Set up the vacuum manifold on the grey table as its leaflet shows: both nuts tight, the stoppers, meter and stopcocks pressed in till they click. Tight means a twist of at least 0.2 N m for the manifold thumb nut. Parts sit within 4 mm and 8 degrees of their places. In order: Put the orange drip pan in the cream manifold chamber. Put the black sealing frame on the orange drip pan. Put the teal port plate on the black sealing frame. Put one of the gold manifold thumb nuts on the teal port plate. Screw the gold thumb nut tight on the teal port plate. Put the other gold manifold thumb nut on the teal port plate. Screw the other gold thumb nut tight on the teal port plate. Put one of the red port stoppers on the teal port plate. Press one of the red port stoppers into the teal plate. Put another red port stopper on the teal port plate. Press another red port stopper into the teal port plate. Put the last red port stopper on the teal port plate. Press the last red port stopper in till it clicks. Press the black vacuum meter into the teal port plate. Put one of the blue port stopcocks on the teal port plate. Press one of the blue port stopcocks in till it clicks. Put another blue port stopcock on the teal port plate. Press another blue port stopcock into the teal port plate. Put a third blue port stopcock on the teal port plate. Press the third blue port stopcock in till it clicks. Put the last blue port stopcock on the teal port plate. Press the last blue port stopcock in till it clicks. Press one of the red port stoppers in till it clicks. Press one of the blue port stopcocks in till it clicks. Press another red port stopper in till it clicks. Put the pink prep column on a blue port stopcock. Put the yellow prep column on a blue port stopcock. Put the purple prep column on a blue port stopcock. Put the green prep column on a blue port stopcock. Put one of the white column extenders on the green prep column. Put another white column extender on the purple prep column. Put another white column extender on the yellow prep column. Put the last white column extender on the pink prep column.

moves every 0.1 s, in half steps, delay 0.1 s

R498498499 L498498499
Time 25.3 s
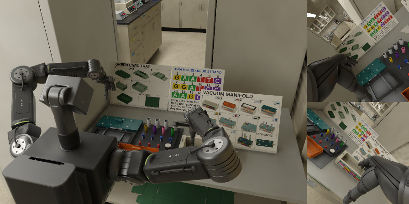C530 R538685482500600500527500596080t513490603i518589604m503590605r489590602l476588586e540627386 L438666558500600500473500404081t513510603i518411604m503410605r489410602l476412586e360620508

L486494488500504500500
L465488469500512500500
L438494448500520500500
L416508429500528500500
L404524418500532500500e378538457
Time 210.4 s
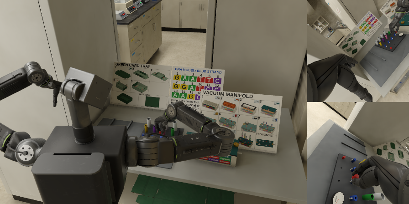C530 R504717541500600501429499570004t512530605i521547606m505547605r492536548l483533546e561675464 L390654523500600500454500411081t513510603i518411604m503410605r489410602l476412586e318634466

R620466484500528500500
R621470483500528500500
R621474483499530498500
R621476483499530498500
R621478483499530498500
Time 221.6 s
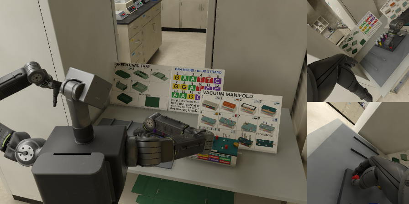C530 R472739547500600500419500558008t513527605i520548606m505549605r492534555l482532550e546689483 L390654523500600500454500411081t513510603i518411604m503410605r489410602l476412586e318634466

Rt500509497i499496498m500497498r500500499l500500499
Rt501515496i498495497m500496497r500500497l501500498
Rt501514496i499497498
Rt502511497i499499499m500497499l501501498
Rt502510497i500499498r500500498l501500498
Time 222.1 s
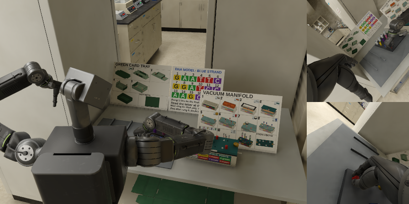C530 R472739546500600500419500558005t512528605i520544606m506547605r492534553l482532548e546689483 L390654523500600500454500411081t513510603i518411604m503410605r489410602l476412586e318634466

Rt502511497r500500498l500500498
Rt502510497i499497497m499496498l501499500
Ri499496498
Rt501509497
Rl501499501
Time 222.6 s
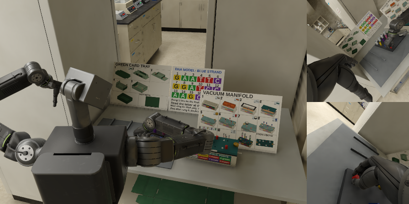C530 R472739547500600500419500558005t513529605i520546605m505548605r492534551l483532547e546689483 L390654523500600500454500411081t513510603i518411604m503410605r489410602l476412586e318634466

Rm500497498
Rl501499501
hold
hold
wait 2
R500482500e504484505
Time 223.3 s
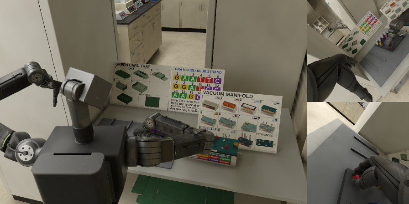C530 R472739547500600500419500558005t513529604i520546605m505548605r492534551l484531548e546689483 L390654523500600500454500411081t513510603i518411604m503410605r489410602l476412586e318634466

R504464499e506476505
R522448499500502500500e516472495
R544446495500506500500
R577446493500510500500
R603448492500512500500
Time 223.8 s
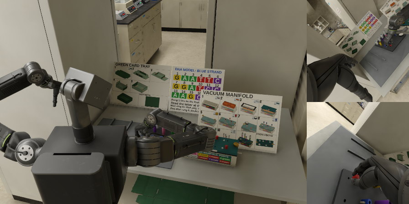C530 R475731547500600501419500559005t513529604i521546605m505548605r492534551l484531548e549685482 L390654524500600500454500411081t513510603i518411604m503410605r489410602l476412586e318635466

R619450487500514500500
R624452483500516500500
R623454479500516500500
R622456473499516498500
R621458469499516498500
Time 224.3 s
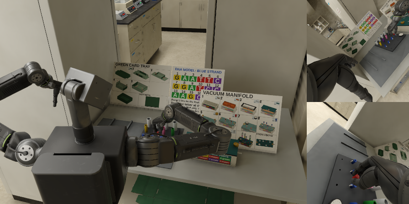C530 R498721544500600501426499567005t513530604i521546605m505548605r492534551l484531548e560676467 L390654523500600500454500411081t513510603i518411604m503410605r489410602l476412586e318635466

R620458464500516500500
R621462459500516500500
R620464454500518500500
R619468450499518498500
R619474445497518500500
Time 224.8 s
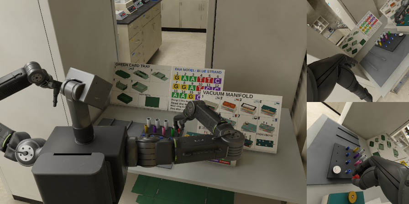C530 R528711536500600501436499577005t513530604i521546605m505548605r492534551l484531548e567666448 L390654523500600500454500411081t513510603i518411604m503410605r489410602l476412586e318635466

R615488440497516500500
R608506438500516500500
R584534449
R554554465499508498500
R525546484499504498500
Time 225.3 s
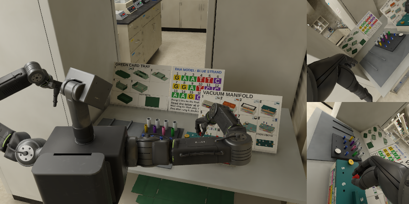C530 R553711523499600501446499584005t513530604i521546605m505548605r492534551l484531548e567656431 L390654523500600500454500411081t513510603i518411604m503410605r489410602l476412586e318634466

R510524493
hold
hold
hold
R496500495501500502500
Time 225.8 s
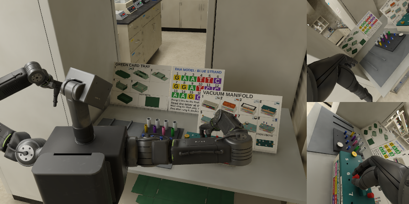C530 R557717521500600500447500585005t513530604i521546605m505548605r492534551l484531548e567656431 L390654523500600500454500411081t513510603i518411604m503410605r489410602l476412586e318634466

R494504492504500505500
R494508492
R496508495
R498510497
R499508498
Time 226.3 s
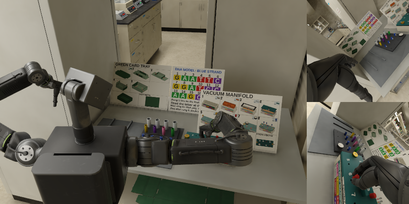C530 R556718520498600502447497585005t513530604i521546605m505548605r492534551l484531548e567656430 L390654523500600500454500411081t513510603i518411604m503410605r489410602l476412586e318634466

R499508498
R499506498
R499508498
R499506498
R499504498
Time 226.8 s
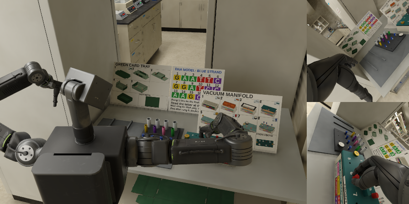C530 R556720521498600502447497585005t513530604i521546605m505548605r492534551l484531548e567656430 L390654523500600500454500411081t513510603i518411604m503410605r489410602l476412586e318634466

hold
hold
hold
R498500497t500504499i499498499m500498499l500500501
R498502497t499500500i500499500m500499500l500500501
Rt500499500i500501500m500501500l501500500
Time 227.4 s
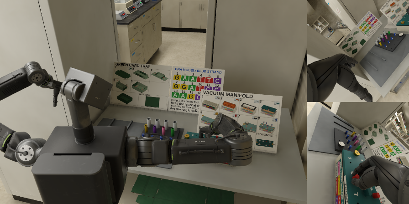C530 R556721521498600502447497585005t513529604i520546605m505549605r492534551l483531548e567656430 L390654523500600500454500411081t513510603i518411604m503410605r489410602l476412586e318634466

R499502498t500498500i500502500m500502500l500500499
R499500498t501498500i500503500m500502500
R499496498t501497500i500503500m500503500
R497476500503500500500t500492500i500511500m500508500r500500502l500501501
R495460504507500502500t500494500r500500503
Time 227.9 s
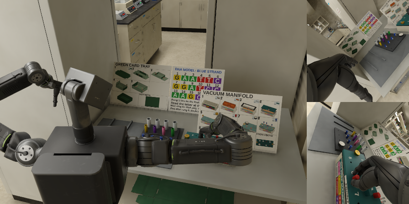C530 R556722520498600502447497585011t513526604i521549605m505551605r492534551l483531547e567656430 L390654523500600500454500411081t513510603i518411604m503410605r489410602l476412586e318634466

R491458514512500506500r500500503
R487470522516500508500i499502500r499500503
R487486519515500507500t500499500l500501501
R491498511511500505500
R495506504r500500501
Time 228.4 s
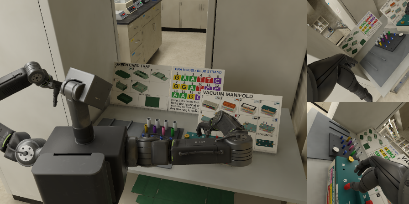C530 R554715524494599510448488584025t513521604i520558605m505558605r492534555l483532549e567656430 L390654523500600500454500411081t513510603i518411604m503410605r489410602l476412586e318634466

R499512498l500500501
R500516497l500500501
R500518497
R500520497
R499524498
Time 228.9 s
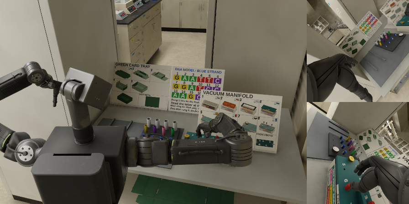C530 R553717525493599513448486584024t513522604i520558605m505558605r492534556l482532550e567656430 L390654523500600500454500411081t513510603i518411604m503410605r489410602l476412586e318634466

R497524500t499498501
R497522502t499496502
Rt499495502
R502520506t499494502
R501522502t499493502
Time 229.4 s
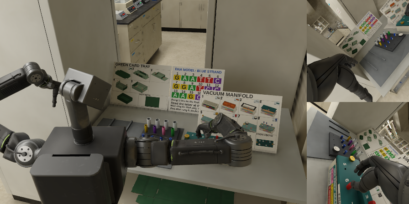C530 R553717524494599512448486584022t513524603i520558605m505558605r492534556l482532550e567657430 L389654523500600500454500411081t513510603i518411604m503410605r489410602l476412586e318634466

R502522499t499492502
R502522499
R504522502t499491502
R502522503t499489503
R500522503
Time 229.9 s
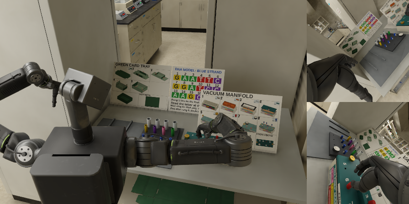C530 R553717524493599512448486584021t513524603i520558605m505558605r492534556l482532550e567656430 L389654523500600500454500411081t513510603i518411604m503410605r489410602l476412586e318634466

Rt498488502
R500522503t498487502
Rt499486502
hold
Rt499486501
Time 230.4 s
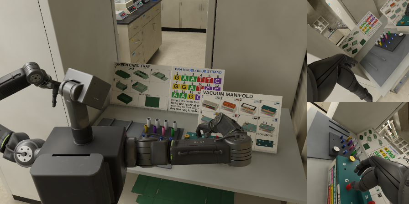C530 R553717524494599512448486584023t513523605i520558605m505558605r492534556l482532550e567656430 L389654523500600500454500411081t513510603i518411604m503410605r489410602l476412586e318634466

Rt499484501i500502500m500502500
R504524502t499477500i500508500m500508500
Rt499469498i500513500m500513500
R504518502t499467497
R502512499t499466497
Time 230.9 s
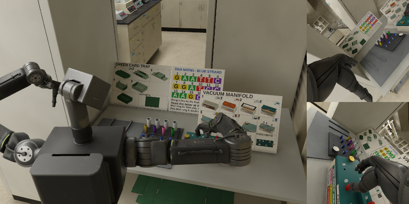C530 R553717525494599512448486584037t513518604i520568606m505568605r492534556l482532550e567657430 L389654523500600500454500411081t513510603i518411604m503410605r489410602l476412586e318634466

R502504496t499466496
R499496496t500468495
R480472507500496500500t500504500
R453462517498492497500t500517503
R418474530494488495500t500520503
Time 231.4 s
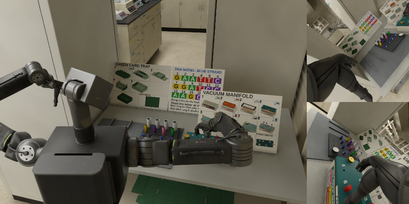C530 R552715526493599511447487584069t512490602i520571605m505572605r492534556l482532550e567657430 L391654523500600500454500411081t513510603i518411604m503410605r489410602l476412586e318634466

R391492538492484493500t500513501
R377508538491482494500
R372518535492482493500
R373530526492482493500e491544586
R378540520492482493500e486540582
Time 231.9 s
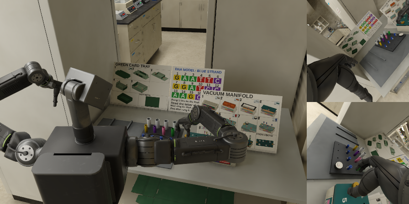C530 R527715534497600504436495577052t512507604i520571605m505572605r492534556l482532550e567664443 L390654524500600500454500411081t513510603i518411604m503410605r489410602l476412586e318634466

R405556513494486495500e486536565
R438568503496492498500
R470554500
R488526497500498500500
R498506497
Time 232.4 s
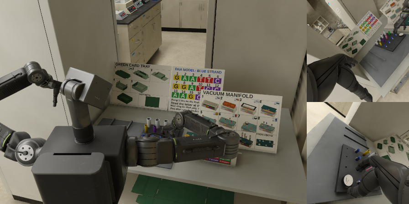C530 R511727536500600500430500572052t512507604i520571605m505572605r492534556l482532550e565672456 L390654524500600500454500411081t513510603i518411604m503410605r489410602l476412586e318634466

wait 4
R502500499
hold
hold
hold
R498520497t500505500i500495500m500495500
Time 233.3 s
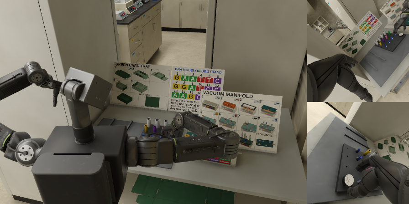C530 R511728536500600500430500571052t512507604i520571605m505572605r492534556l482532550e564672456 L390654523500600500454500411081t513510603i518411604m503410605r489410602l476412586e318634466

R496540495
R496548495t500505500i500495500m500495500
R498540497t500504500i500495500m500495500
R499524498t500504500i500495500m500495500
R499510498t500504500i500495500m500495500
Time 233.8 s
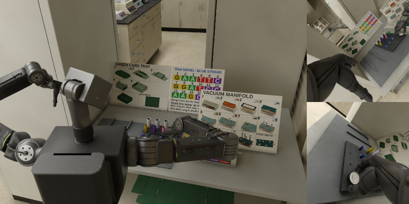C530 R511734536500600500430500571042t512512604i520566605m505566605r492534556l482532550e564675457 L390654523500600500454500411081t513510603i518411604m503410605r489410602l476412586e318634466

Rt500504500i500495500m500495500
Rt500504500i500495500m500495500
Rt500499500i500499500m500495500
Rt500502500i500498500m500499500
Rt501509499i500496499m500497499r500500499l500501499
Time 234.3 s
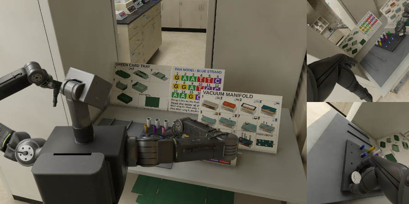C530 R511737536500600500430500571031t512515604i520560606m505559606r492534556l482532550e564675457 L390654523500600500454500411081t513510603i518411604m503410605r489410602l476412586e318634466

Rt501515497i499493498m500495498r500500497l501500498
Rt501516496i499493498m500494497
Rt501516496i499491498m500492497l501500498
Rt501515497r500500498l500500498
Rr500500498l501499500
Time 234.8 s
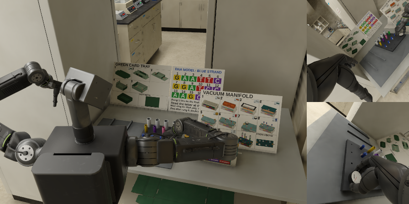C530 R511737536500600500430500571029t513517604i520559605m505559605r492534553l483533548e564675457 L390654523500600500454500411081t513510603i518411604m503410605r489410602l476412586e318634466

hold
Rt501516497m500493498
Rl501499501
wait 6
R499482498
R499460498
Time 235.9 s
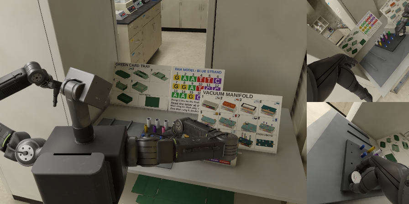C530 R511737536500600500430500571029t512517604i520559605m505559605r492533552l483531548e564675457 L390654523500600500454500411081t513510603i518411604m503410605r489410602l476412586e318634466

R502434499
R508414497
R525396494
R546392489500502500500
R576410482
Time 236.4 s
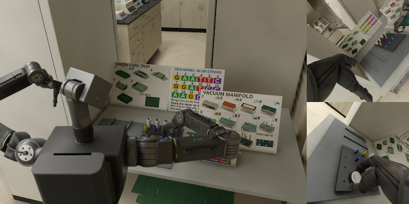C530 R512724536500600501430500571029t512517605i520559605m505559605r492533552l483531548e565671455 L390654523500600500454500411081t513510603i518411604m503410605r489410602l476412586e318634466

R602438473500504500500
R617470464500504500500
R621496459500506500500
R600520461
R574534468
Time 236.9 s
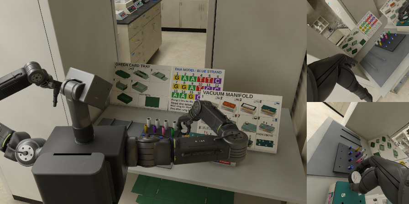C530 R534710529500600501432499573029t512517605i520559605m505559605r492533552l483531548e567662441 L390654523500600500454500411081t513510603i518411604m503410605r489410602l476412586e318634466

R539528482
R516514491
hold
hold
hold
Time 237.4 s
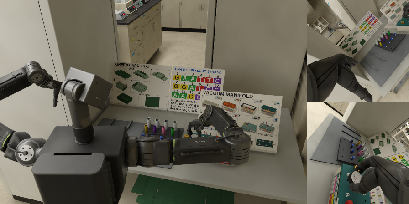C530 R544715526500600501433500574029t512517605i520559605m505559605r492533552l483531548e568660437 L390654524500600500454500411081t513510603i518411604m503410605r489410602l476412586e318634466

hold
hold
hold
R498498497
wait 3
R496504498
R494510499
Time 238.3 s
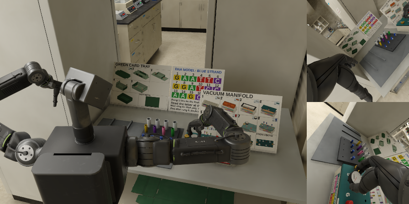C530 R544715525500600501433500574029t512517605i520559605m505559605r492533552l483531548e568660436 L390654523500600500454500411081t513510603i518411604m503410605r489410602l476412586e318634466

R494514499
R496512498
R499508498
R499506498
R499506498
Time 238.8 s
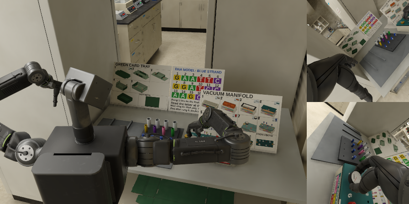C530 R543717525500600500433500574029t512517605i520559605m505559605r492533552l483531548e568660437 L390654523500600500454500411081t513510603i518411604m503410605r489410602l476412586e318634466

R499506498
R499504498
hold
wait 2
R499500498t501514497i499494498m500494498r500501503l499502501
R499502498t503528491i498487496m500488495r500501501l499501500
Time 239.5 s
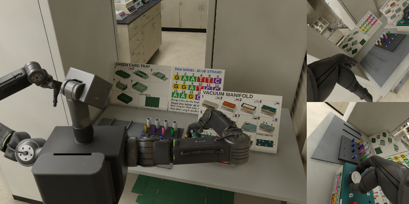C530 R543719525500600500433500574029t512517605i520559605m505559605r492533552l483531548e568661437 L390654523500600500454500411081t513510603i518411604m503410605r489410602l476412586e318634466

Rt504538484i498481494m500483493r500501499l500501499
R499502498l501500498
R499504498m499483493r500500498
R498508497r500500498l500500498
R498512497t506536485r500500498l500500498
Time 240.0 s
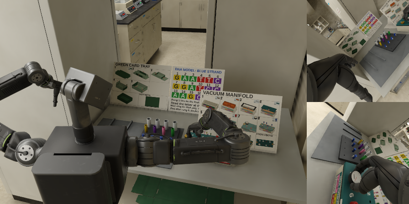C530 R543719525500600501433500574027t511518604i522558605m506559605r492534551l483532547e568661437 L390654523500600500454500411081t513510603i518411604m503410605r489410602l476412586e318634466

R498516497
R497516500r500500498l500501498
hold
hold
hold
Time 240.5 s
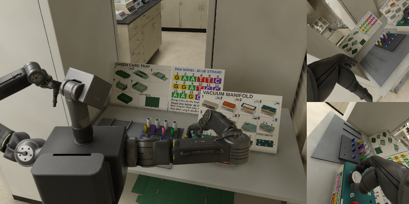C530 R543720525500600501433499574027t511518604i521558605m505558605r492534548l482533544e568661438 L390654523500600500454500411081t513510603i518411604m503410605r489410602l476412586e318634466

R499512498t506537484r499501499l500501499
R499512496
hold
R500514497
hold
R499512498
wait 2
R499504498t505529490i497487496m500487495r500501500l500501500
R499498498t501510498i499495499m500495499
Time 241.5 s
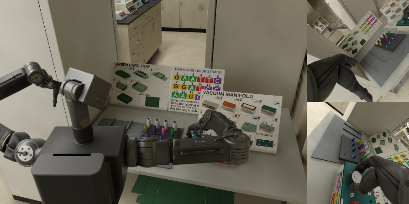C530 R543720525500600501433500574027t510518604i521558605m505558605r491535547l482534543e568661438 L390654523500600500454500411081t513510603i518411604m503410605r489410602l476412586e318634466

R499496498t500499500i500501500m500501500r500499500l500499500
R499496498t500499500m500501500r500499500l500499500
R498494497t500499500i500502500m500502500
Rt500499500i500502500m500502500
Rt500495500i500505500m500505500r500500501l501500501
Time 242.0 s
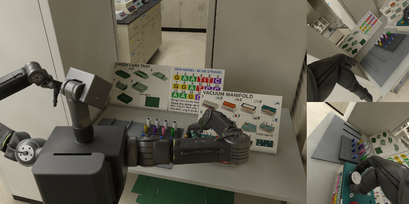C530 R543719525500600500433500574033t510515604i521560605m505561605r491535547l481534543e568661437 L390654523500600500454500411081t513510603i518411604m503410605r489410602l476412586e318634466

R499494498t501491500i499510500m500510500r500500503l501499503
R494470502500502500500t502494500i499508500m500508500r500499503
R485448511m500504500r500499505l500499505
R458448534500506500500t501500500i499501500
R429468559500510500500r500500503
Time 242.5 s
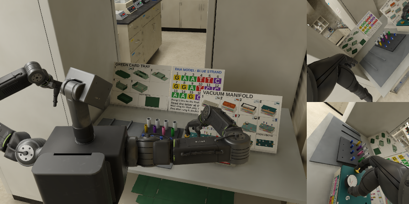C530 R542715526500600500433500575049t512508604i521569605m505570605r492534551l482533547e568660437 L390654523500600500454500411081t513510603i518411604m503410605r489410602l476412586e318634466

R410496576500512500500r500500502l501500501
R403518581500512500500r500500502e485542595
R405538580501512502500e476544599
R412552572503512500500
R433568551
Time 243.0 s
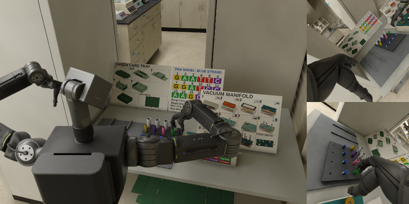C530 R522716544500600500440500580048t512508604i520570605m505570605r492534555l482532550e565669455 L390654524500600500454500411081t513510603i518411604m503410605r489410602l476412586e318634466

R458574531503506500500
R482556513
R494530502
hold
R499500498500500500500
